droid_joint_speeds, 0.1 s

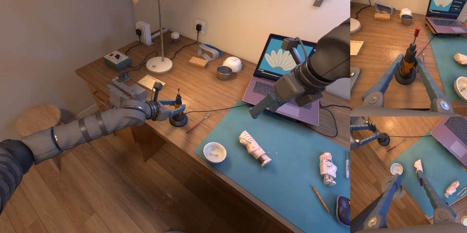R joints 97 63 -85 131 -125 99 13, 461 -223 289, 31 14 -94, 43 -90 2, 49. L joints 46 38 -69 102 36 -38 -136, 634 34 103, 67 -56 -49, -64 -77 0, 31. Camera 97 6 663, 64 5 -76, 8 -100 0

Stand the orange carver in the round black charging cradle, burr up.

[0.00, 0.00, 0.00, 0.00, 0.00, 0.00, 0.00, 0.60, -0.03, -0.01, 0.00, -0.02, -0.05, 0.03, 0.00, 1.00]
